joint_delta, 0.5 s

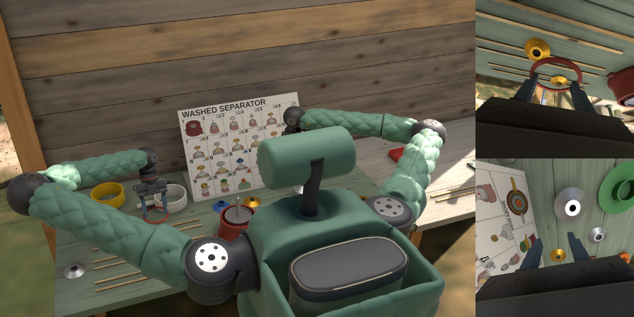R joints 92 54 -94 105 -90 87 -47, 773 -296 173, 0 1 -100, -99 -14 0, 50. L joints 107 51 -120 106 115 -88 47, 672 305 138, -43 1 -90, 0 -100 -1, 63. Torso joints 629. Base. Camera -657 407 1199, 80 -26 -54, -32 -95 -2

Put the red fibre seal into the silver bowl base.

R484523494381496482372500 L512426535541551523605504 B500500500
